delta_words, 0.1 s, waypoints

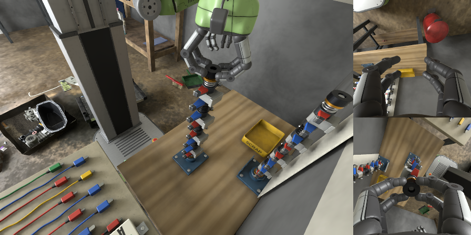R 83 191 294, 0 100 0, -94 0 34, 16, tips 18 -17 130, 18 14 129, -18 12 129, -18 -15 130. L 227 346 771, 22 89 -39, 86 0 51, 50, tips 19 33 147, 18 -33 147, -18 -33 147, -18 33 147. Base. Camera 1285, 4 75 66, 100 -5 0

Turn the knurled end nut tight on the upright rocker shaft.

R left 1 cw 30 close 14t500507496i500492496m500493496r500510494 L left 1 up 1 tipaway 0 close 1t500500500i500500500m500500500r500500500 B501500500
